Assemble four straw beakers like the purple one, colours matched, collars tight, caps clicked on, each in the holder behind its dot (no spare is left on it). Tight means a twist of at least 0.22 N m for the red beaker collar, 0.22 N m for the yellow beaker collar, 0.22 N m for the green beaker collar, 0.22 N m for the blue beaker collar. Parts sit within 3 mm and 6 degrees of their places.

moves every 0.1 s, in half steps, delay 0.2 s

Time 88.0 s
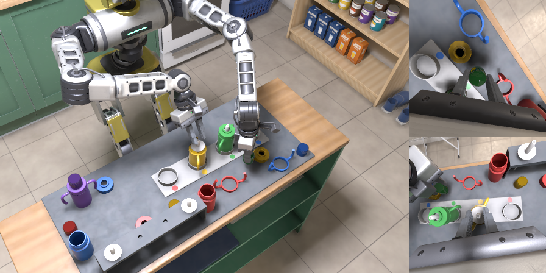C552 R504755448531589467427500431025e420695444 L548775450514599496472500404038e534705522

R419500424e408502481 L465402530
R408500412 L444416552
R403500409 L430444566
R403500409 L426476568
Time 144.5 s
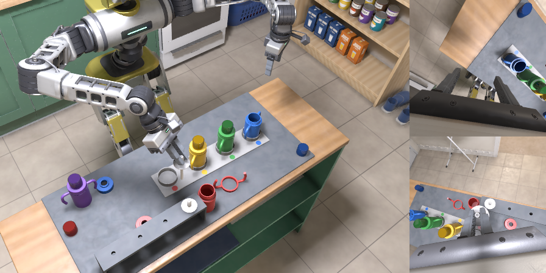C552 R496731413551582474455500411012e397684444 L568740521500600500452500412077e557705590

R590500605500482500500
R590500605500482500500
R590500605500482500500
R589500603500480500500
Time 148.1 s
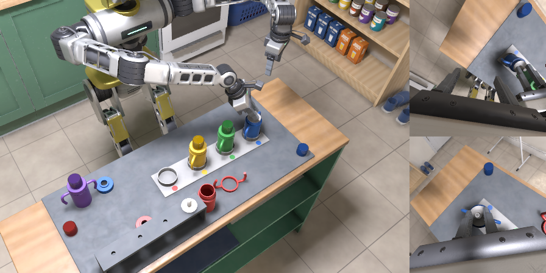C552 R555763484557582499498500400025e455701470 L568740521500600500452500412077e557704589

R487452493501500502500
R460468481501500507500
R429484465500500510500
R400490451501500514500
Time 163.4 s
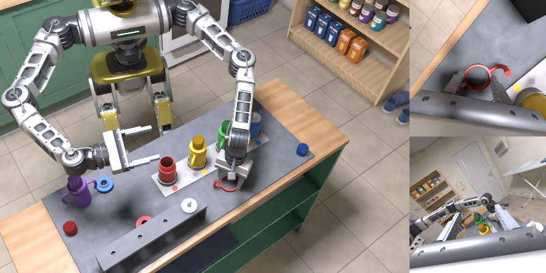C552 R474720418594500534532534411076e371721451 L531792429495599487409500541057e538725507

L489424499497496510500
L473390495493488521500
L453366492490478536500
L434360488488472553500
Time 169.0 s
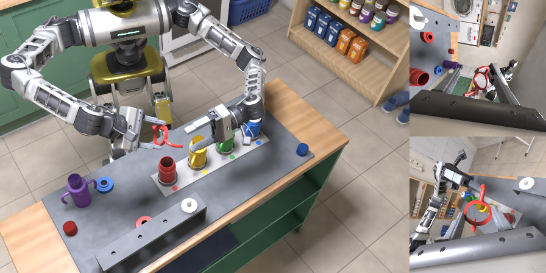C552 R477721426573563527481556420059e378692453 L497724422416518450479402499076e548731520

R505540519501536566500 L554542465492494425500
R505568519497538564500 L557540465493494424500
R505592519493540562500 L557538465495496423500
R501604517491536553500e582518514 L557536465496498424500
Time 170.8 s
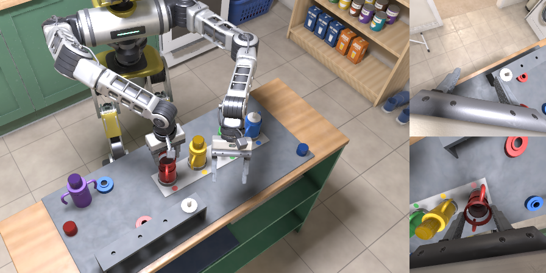C552 R479763434500600500412500452059e415688462 L526746404499582442400500503076e539708507

R500518497
R500528500
R500530500e500524490
R500526500e497524490
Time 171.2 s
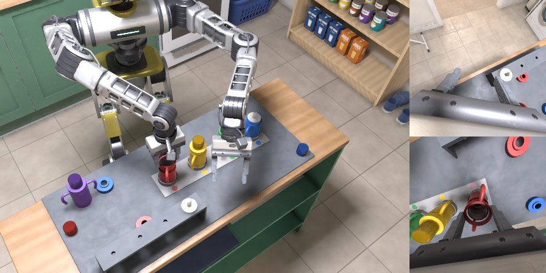C552 R479766433500600500412500452059e415689461 L526746404499582442400500503076e539708507

R499520498
R500512500
hold
R500500500500500500514
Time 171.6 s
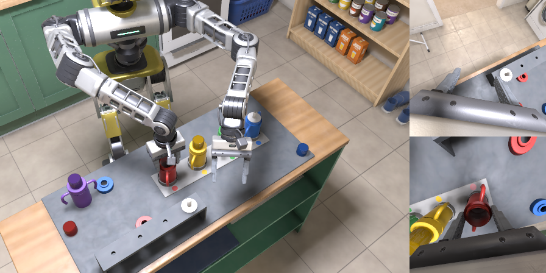C552 R479771433500600500412500452059e415694460 L526746404499582442400500503076e539708507

hold
hold
hold
hold
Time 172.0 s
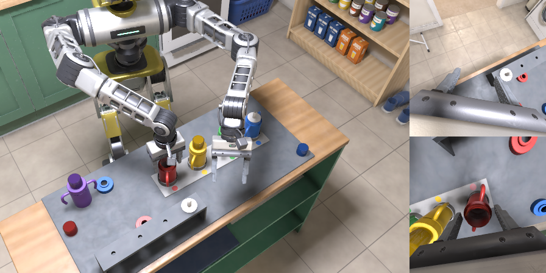C552 R479772433500600500412500452073e415694460 L526746404499582442400500503076e539708507

hold
R500498500
R500482500
R499464498
R492454493
R484454480499500498500
R462462451492500496500
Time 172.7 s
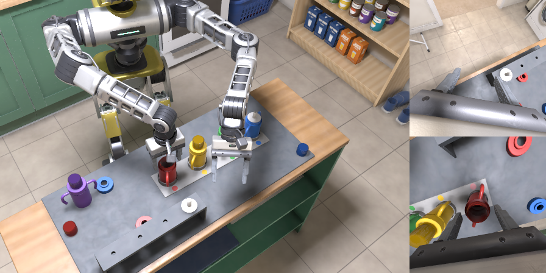C552 R478766433500600500412500452073e415692460 L526746404499582442400500503076e539708507

R439472426488500494500 L497500500
R425476409485500491500 L481504495
R418474399483500491500 L459510487
R415472396483500491500 L426518474
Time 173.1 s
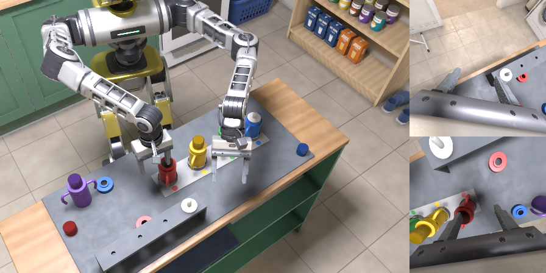C552 R469758421504600493412500452073e407687458 L525746404499582442400500502076e539708507

R415472396483500491500 L402524466500500500460
R414472394483500491500 L399526465502500499460
R417472398484500492500 L411524471500500500460
R430476415485500494500 L442516482
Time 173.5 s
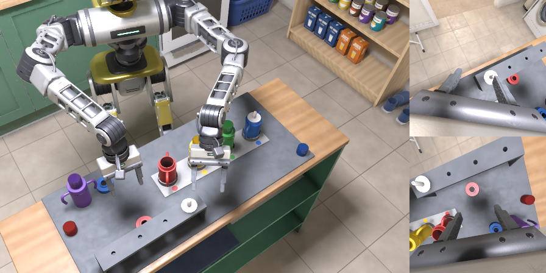C552 R450752397511597480412501452073e392687455 L508750398498582443400500503055e530708500

R445480434488500494500 L475510491500500500500
R469488461492500496500 L495510497
R489496483 L497514500
L500510500
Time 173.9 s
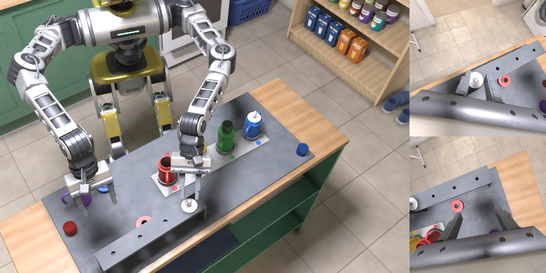C552 R436747380516594471412501452073e384691453 L498754394499582443400500503031e520710494

R500500500 L501504502
R500500500
hold
L500502500
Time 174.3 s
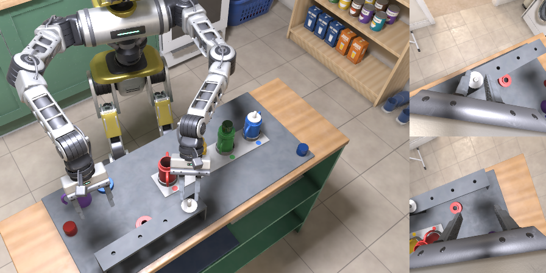C552 R436747379517594470412500452073e384691453 L498755394499582443400500503031e520711494

L500510500
L500520500
L502534499
L502542499
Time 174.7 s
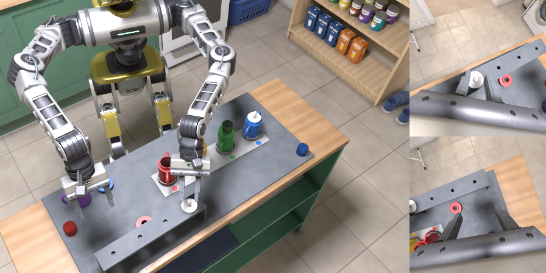C552 R436747379517594470412500452073e384691453 L498757394499582443400500503031e520711494

L500536500
L500518500500498500469
L500506500
hold
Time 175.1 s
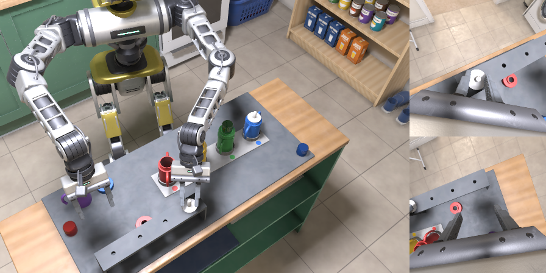C552 R436747379517594470412500452073e384691453 L498765394499582443400500503031e520715494

hold
hold
hold
hold
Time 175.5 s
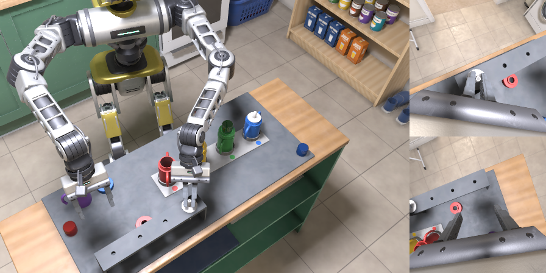C552 R436747379517594470412500452073e384691453 L498765394499582443400500502012e520716494

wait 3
L500498500
L500482500
L500460500
L500430500
L500406500
L500404503
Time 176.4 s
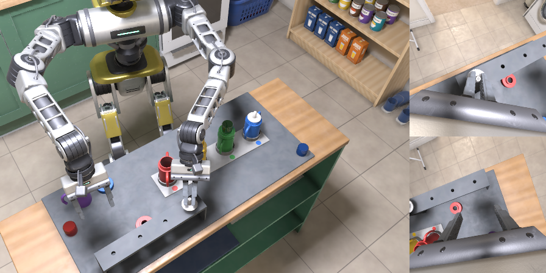C552 R436747379517594470412500452073e384691453 L498761394499582443400500502012e520714494

L495418507
L487448526
L472476552
L462494581e560480537
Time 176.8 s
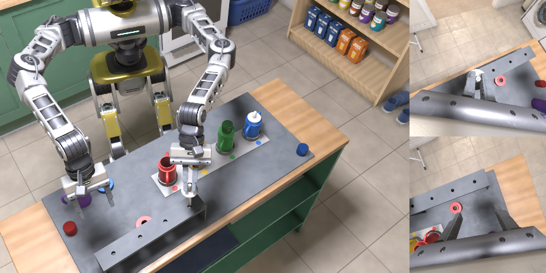C552 R436747379517594470412500452073e384691453 L498741395499582443400500502012e520704494

L451500600e558476541
L447502611501500502500e548478538
L445502612
L455506592
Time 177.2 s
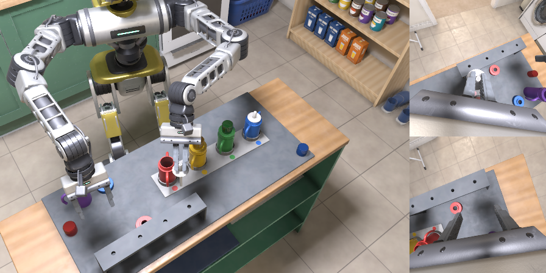C552 R436747379517594470412500452073e384691453 L491738408499582442400501502012e531699502

L468512563
L483534534
L493560511
L498564501
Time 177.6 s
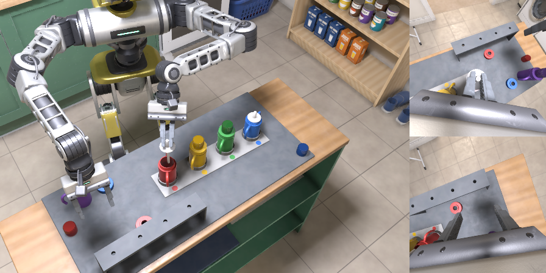C552 R436747379517594470412500452073e384691453 L479739430499582442400500502012e536697507

L500550500
L500528500
hold
hold
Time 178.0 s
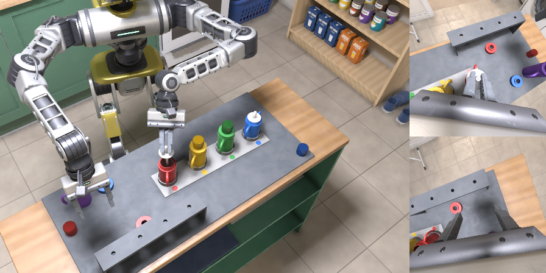C552 R436747379517594470412500452073e384691453 L478751432499582443400500502012e537702506

hold
R482496494 L500512500500502500500
R460492488 L500524500
R441492480500502500500 L500538500e502512499
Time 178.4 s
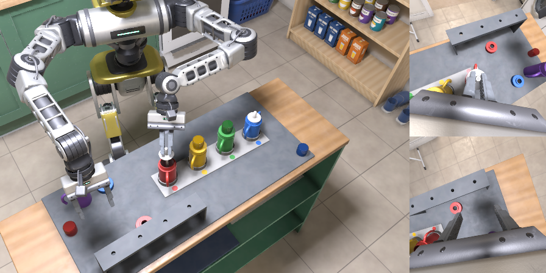C552 R436747379517594470412500452073e384691453 L478752432499582443400500502012e537703506

R434496478 L500542500
R452500484 L501538502
R479502493 L500526500
R494504499 L500514500
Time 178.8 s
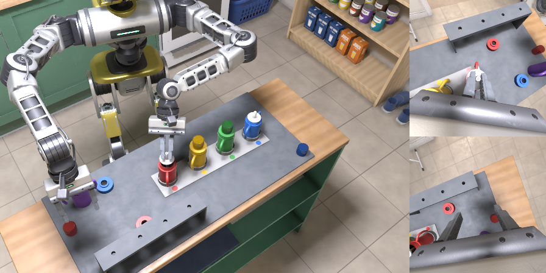C552 R426746375516594470412500452073e378692453 L479759432498582443400500503012e537706506

R498508501
L500500500
L500500500500500500513
hold
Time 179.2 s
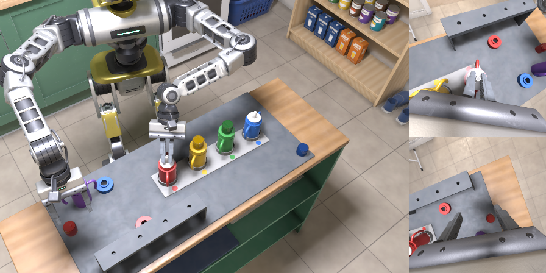C552 R421746374516594470412500452073e377692453 L479764432498582443400500503012e537708505

hold
hold
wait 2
L500496500
L500480500
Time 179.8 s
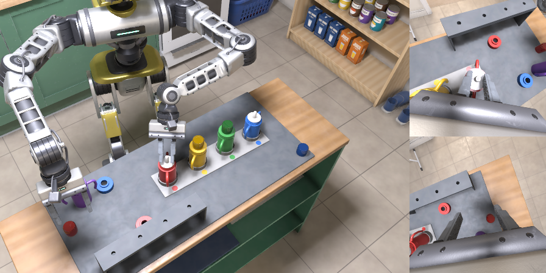C552 R421747374516594470412500452073e377692453 L479764432498582443400500503025e537708505

L500464500
L501454502
L500452500
L489468499502504499500
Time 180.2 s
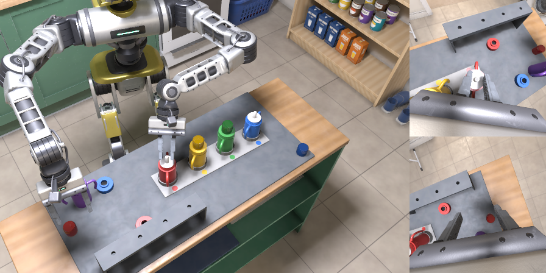C552 R421747374516594470412500452073e377692453 L479758432498582443400500503025e537706506

L472490497505512496500
L437502491511526491500
L402504486517538489540
L378506484520550490540
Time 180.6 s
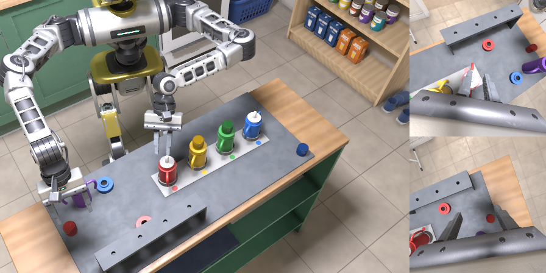C552 R422747374516594470412500452073e377692453 L474753431496584445400502509025e536703505

L368512484519556492540
L364534482518558494514
L370562483515556496500
L393586487510546500500
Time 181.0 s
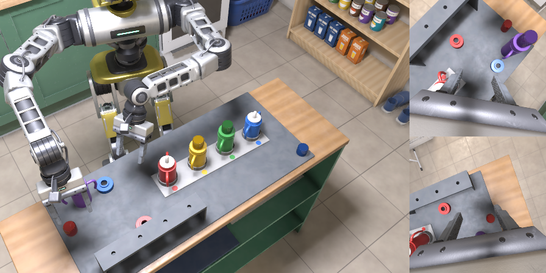C552 R421747374516594470412500452073e377692453 L447755427484591462412504547072e516703493

L427600491507534502500
L462592494503518500500
L488574497
L502546499
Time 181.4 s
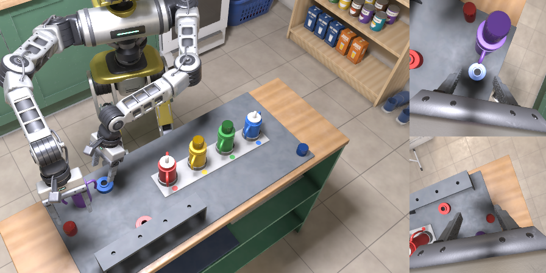C552 R421747374516594470412500452073e377692453 L426774425475594477431500572072e494716487

L503520500
L502506499
hold
hold
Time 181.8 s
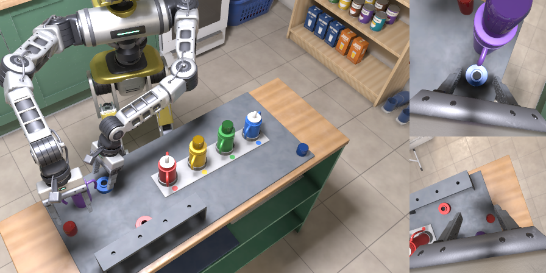C552 R421747374516594470412500452073e377692453 L426782425475594476431500573072e491721488

hold
L500510500
L500522500
L501532502
L501536502501500502500
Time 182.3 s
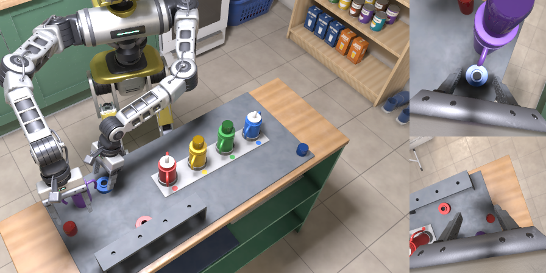C552 R421747374516594470412500452073e377692453 L426783424475594476431500572072e490722488

L502528499
L500516500500500500460
L500504500500500500460
L500500500500500500460
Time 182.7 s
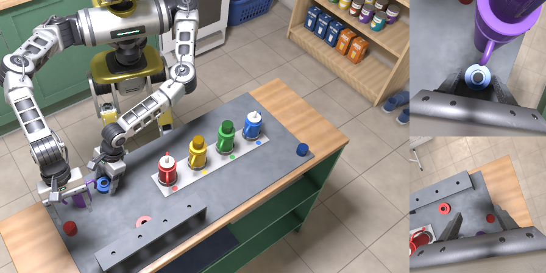C552 R421747374516594470412500452073e377692453 L426790425475594477431499572072e490726488

L500502500500500500490
L500502500500500500490
L500502500500500500490
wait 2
L500500500
L501496504
L503488508
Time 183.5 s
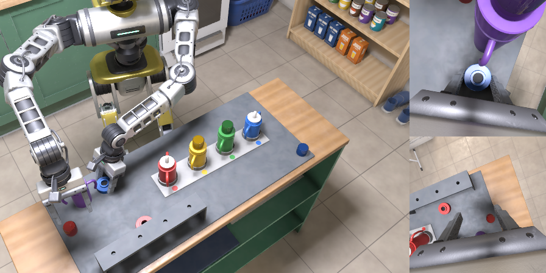C552 R421747374516594470412500452073e377692453 L426791425475594477431500573057e489726488

L502468506
L505444503500502500500
L527420512500506500500
L551400523500512500500
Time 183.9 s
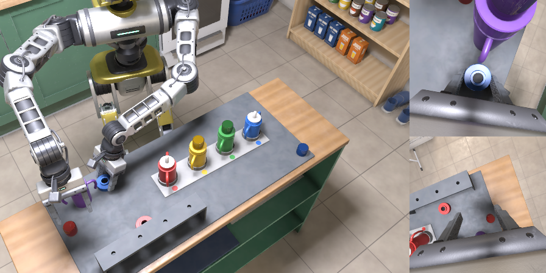C552 R421747374516594470412500452073e377692453 L426787426475594476431500573057e492724488

L584392536500520500500
L608394547503526500500
L622406554503530500500
L624424557502530499500
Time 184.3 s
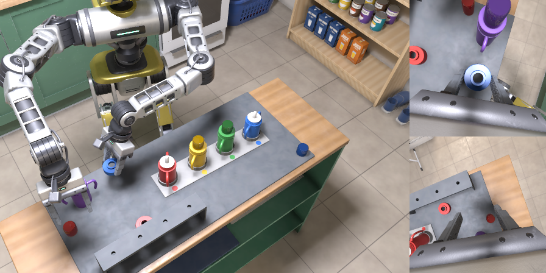C552 R421747374516594470412500452073e377692453 L437767431473594478438501578057e507713489

L624456557502530499500
L626484556503532500500e594498568
L626498556503532500500
L626502556502530499500
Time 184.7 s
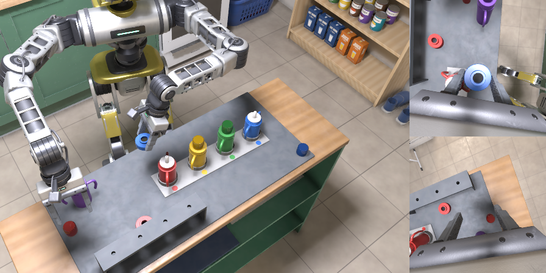C552 R421747374516594470412500452073e377692453 L461751442470594483454501589057e532707502

L626502556502530499500
L626502556502530499500
L626502556500530500500
L626502556501530502500
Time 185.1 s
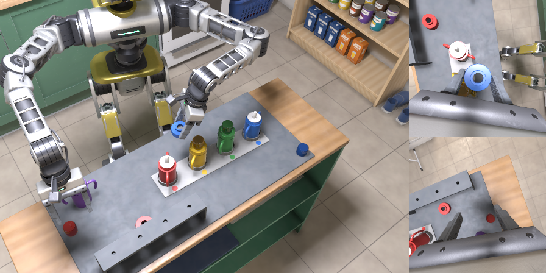C552 R421747374516594470412500452073e377693453 L491750456467594492478500598057e550709519

L629504557503530500500
L627502555502530499500
L626502556502530499500e518496562
L625502555502530499500
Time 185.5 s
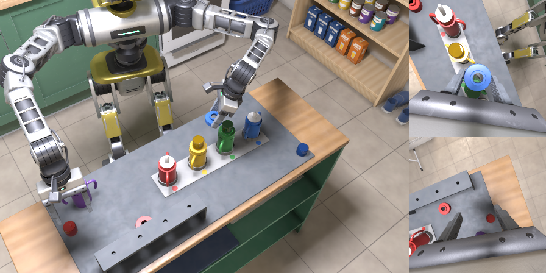C552 R421747374516594470412500452073e377693453 L515750467465594499498500600057e559712536

L611502547502526499500
L591504541502522499500
L557510527500514500500
L524518511500506500500
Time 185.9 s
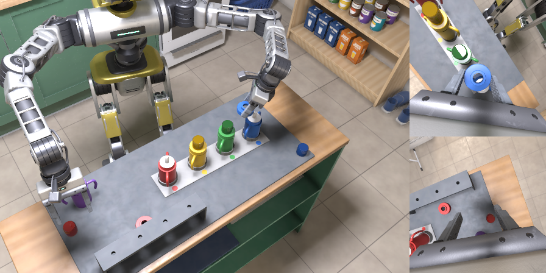C552 R421747374516594470412500452073e377693453 L545750480466594507522500598057e562712547

L508522504
L502520499
L499512498
L500504500
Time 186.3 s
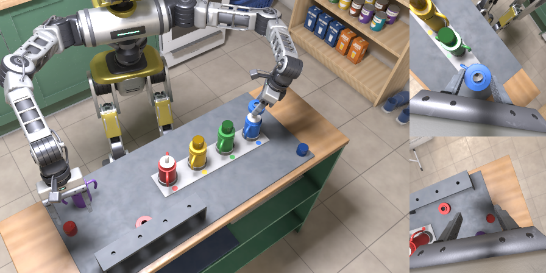C552 R421747374516594470412500452073e377693453 L552753484467594510528500596057e562713550

hold
L500500500
R503502500 L500502500
R517506505 L498512501
R538514513 L498524501
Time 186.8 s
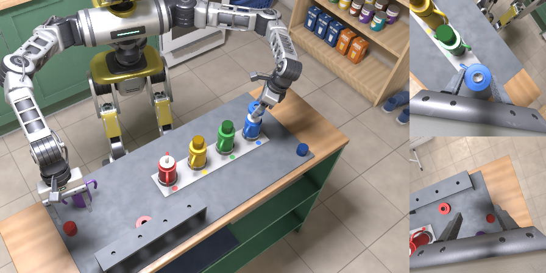C552 R421747374516594470412500452073e377693453 L552755484467594510528500596057e562713550

R573526524 L500536500499500498500
R600536533 L501544502
R617542538 L501540502
R618548540 L500528500
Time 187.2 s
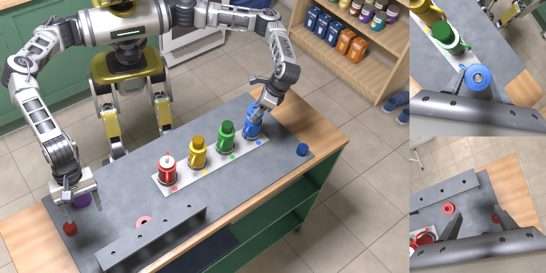C552 R430750377516594470412500452073e381693453 L552760484467594510528500596057e562715550

R608568537 L500518500
R592586529 L500508500
R560596519
R530594509 L500504500500500500513
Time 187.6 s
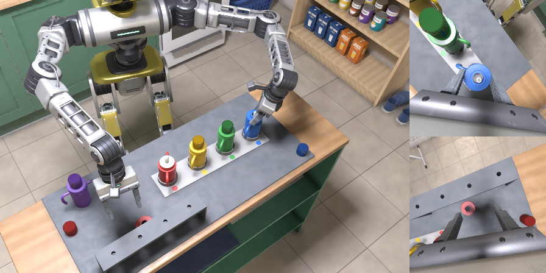C552 R455762386516594470412500452073e396698453 L552766484467594510528500596057e562717551

R510570503
R503540500
R499516498 L500498500
L500494500
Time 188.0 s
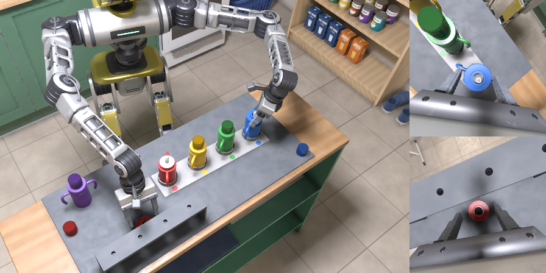C552 R464781389516594470412500452073e405709453 L552767484467594510528500596070e562717551

L500480500502496499500
L500464500503490498500
L500454500509468495500
L500456500518444491500
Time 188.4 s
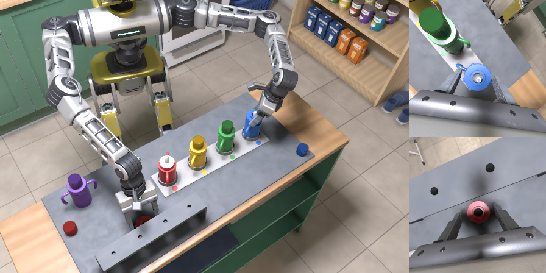C552 R464783389516594470412500452073e405711453 L552765484468594510527499596070e562716551

L500474500523422487500e501482502
L499492498526408485500
L500500500528402483500
R501502502498500501500 L502502499525400483500
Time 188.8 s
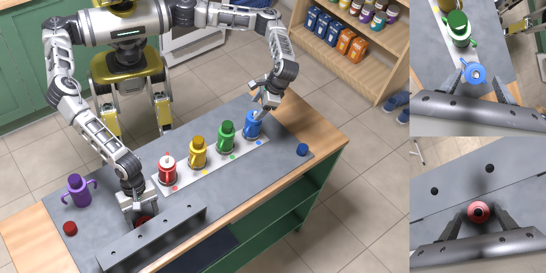C552 R464783388516594470412500452073e405710453 L552757484470595509488487598070e562713551

L502500499523398484500
L501500502522398485500
L500502500520400484500
L500502500519400485500e498492504
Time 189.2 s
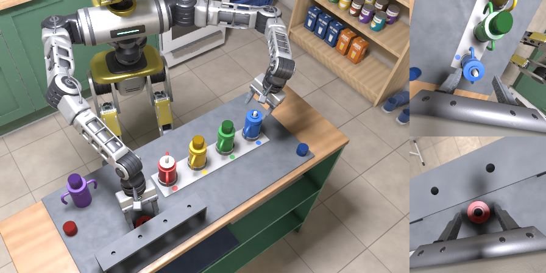C552 R464783389516594469412499452073e405710453 L552757484476597507422477559070e563712552

L500500500517398486500
L500498500516398488500
L500500500514398489500
L500500500513396487500
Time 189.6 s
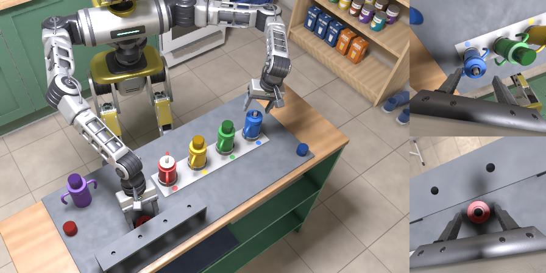C552 R464783389516594469412499452073e405710453 L552757484482598505403483484070e563711553

L500500500511396489500e500494503
L502500499510396490500
L500500500509398488500
L500500500507398489500
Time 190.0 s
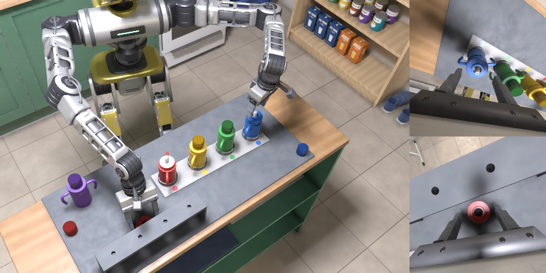C552 R464783389516594469412499452073e405710453 L552757484488599503442496418070e563710554

L500500500505396491500
L500502500504396492500e500492503
L500502500503398490500
L500500500501402492500
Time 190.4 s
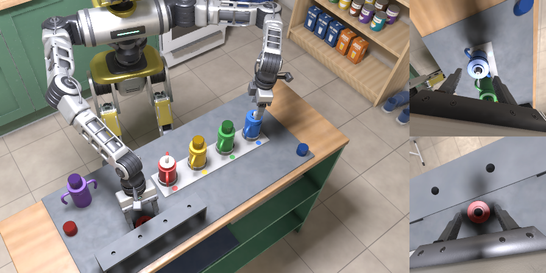C552 R464783389516594469412499452073e405710453 L553757484494600501517503402070e563710555

L500502500501420494500
L502508499500444497500
L500526500499472498500
L500540500500490500500
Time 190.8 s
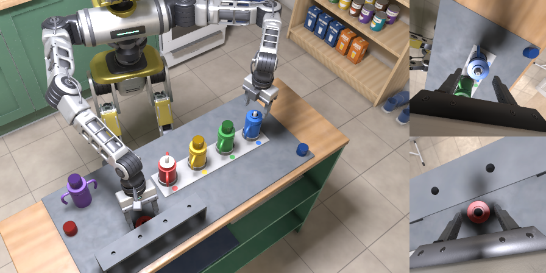C552 R464783389516594469412499452073e405710453 L553757484499600500577501437070e563709555

L501532502500498500500
L500516500
hold
hold
